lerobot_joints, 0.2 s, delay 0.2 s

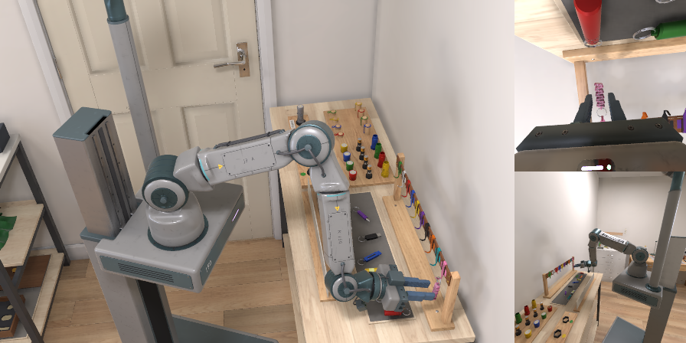R joints -17 67 -28 107 -22 -76 29, 716 37 95, 89 37 -26, -38 92 2, 29. Torso joints 592. Base. Camera 685 -926 1218, -30 73 -62, 94 32 -7
{"j1.pos": -17.2, "j2.pos": 67.0, "j3.pos": -27.9, "j4.pos": 106.7, "j5.pos": -22.5, "j6.pos": -75.6, "j7.pos": 28.9, "grip.pos": 26, "t1.pos": 592.0, "forward.pos": 0.0, "left.pos": 0.0, "turn_left.pos": 0.0}

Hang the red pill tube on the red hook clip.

{"j1.pos": -20.5, "j2.pos": 59.4, "j3.pos": -33.2, "j4.pos": 112.6, "j5.pos": -36.5, "j6.pos": -60.9, "j7.pos": 37.7, "grip.pos": 26, "t1.pos": 590.8, "forward.pos": 0.0, "left.pos": 0.0, "turn_left.pos": 0.0}
